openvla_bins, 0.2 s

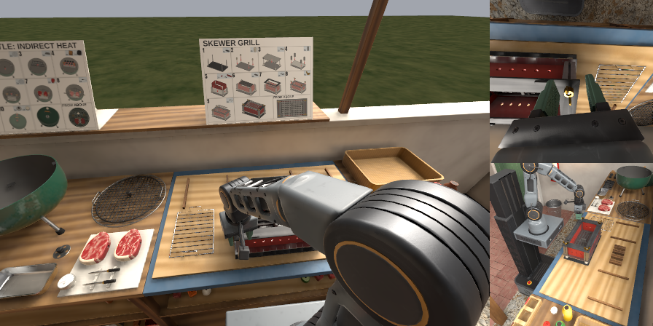R -17 220 587, 0 77 63, -95 21 -25, 46. Base. Camera 718, 0 -77 -63

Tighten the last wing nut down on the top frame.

115 136 118 128 128 128 124 128 128 128
